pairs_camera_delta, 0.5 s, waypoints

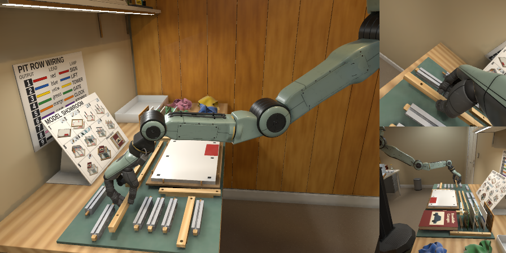R -198 226 853, 12 93 35, -98 7 17, 10, tips 20 42 148, 31 72 150, 8 72 150, -13 51 68. Base. Camera 581, -3 -93 -36

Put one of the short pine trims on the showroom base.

position x=+0 y=-27 z=-11 grip=-10 thumb thumb_x=+2 thumb_y=+20 thumb_z=-8 index index_x=-2 index_y=-12 index_z=-4 middle middle_x=-1 middle_y=-11 middle_z=-5 ring ring_x=+0 ring_y=+0 ring_z=+0
